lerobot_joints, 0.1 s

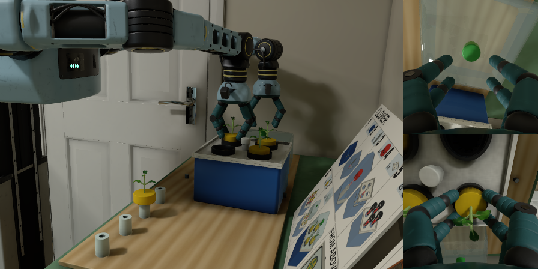R joints 93 -7 -98 60 -84 84 79, 484 98 1012, 0 0 -100, -98 20 0, 30, tips 19 -23 131, 19 23 131, -19 23 131, -19 -23 131. L joints 101 45 -112 73 -78 78 30, 566 310 1006, 0 -1 -100, 100 9 0, 49, tips 18 32 131, 19 -33 131, -19 -33 131, -19 33 131. Torso joints 764. Base. Camera 554 -832 1219, -16 96 -22, 99 17 3
{"right_j1.pos": 92.8, "right_j2.pos": -7.5, "right_j3.pos": -97.6, "right_j4.pos": 60.4, "right_j5.pos": -83.6, "right_j6.pos": 84.2, "right_j7.pos": 78.6, "right_grip.pos": 27, "right_thumb_x.pos": 18.8, "right_thumb_y.pos": -23.0, "right_thumb_z.pos": 130.7, "right_index_x.pos": 18.6, "right_index_y.pos": 23.3, "right_index_z.pos": 130.8, "right_middle_x.pos": -18.6, "right_middle_y.pos": 22.9, "right_middle_z.pos": 131.2, "right_ring_x.pos": -18.6, "right_ring_y.pos": -23.4, "right_ring_z.pos": 131.4, "left_j1.pos": 101.2, "left_j2.pos": 45.2, "left_j3.pos": -112.3, "left_j4.pos": 73.3, "left_j5.pos": -78.1, "left_j6.pos": 78.4, "left_j7.pos": 30.4, "left_grip.pos": 44, "left_thumb_x.pos": 18.3, "left_thumb_y.pos": 32.4, "left_thumb_z.pos": 131.3, "left_index_x.pos": 18.6, "left_index_y.pos": -32.5, "left_index_z.pos": 131.0, "left_middle_x.pos": -18.6, "left_middle_y.pos": -32.6, "left_middle_z.pos": 131.4, "left_ring_x.pos": -18.6, "left_ring_y.pos": 32.7, "left_ring_z.pos": 131.3, "t1.pos": 763.6, "forward.pos": 0.0, "left.pos": 0.0, "turn_left.pos": 0.0}

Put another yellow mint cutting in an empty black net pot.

{"right_j1.pos": 94.3, "right_j2.pos": -7.2, "right_j3.pos": -96.6, "right_j4.pos": 60.9, "right_j5.pos": -82.8, "right_j6.pos": 85.7, "right_j7.pos": 78.8, "right_grip.pos": 46, "right_thumb_x.pos": 18.8, "right_thumb_y.pos": -35.6, "right_thumb_z.pos": 130.7, "right_index_x.pos": 18.6, "right_index_y.pos": 36.9, "right_index_z.pos": 130.7, "right_middle_x.pos": -18.6, "right_middle_y.pos": 36.5, "right_middle_z.pos": 130.7, "right_ring_x.pos": -18.6, "right_ring_y.pos": -37.0, "right_ring_z.pos": 130.9, "left_j1.pos": 101.2, "left_j2.pos": 45.2, "left_j3.pos": -112.3, "left_j4.pos": 73.3, "left_j5.pos": -78.1, "left_j6.pos": 78.4, "left_j7.pos": 30.4, "left_grip.pos": 44, "left_thumb_x.pos": 18.3, "left_thumb_y.pos": 32.2, "left_thumb_z.pos": 131.2, "left_index_x.pos": 18.6, "left_index_y.pos": -32.9, "left_index_z.pos": 131.1, "left_middle_x.pos": -18.6, "left_middle_y.pos": -32.3, "left_middle_z.pos": 131.3, "left_ring_x.pos": -18.6, "left_ring_y.pos": 32.6, "left_ring_z.pos": 131.4, "t1.pos": 763.6, "forward.pos": 0.0, "left.pos": -0.1, "turn_left.pos": 0.0}
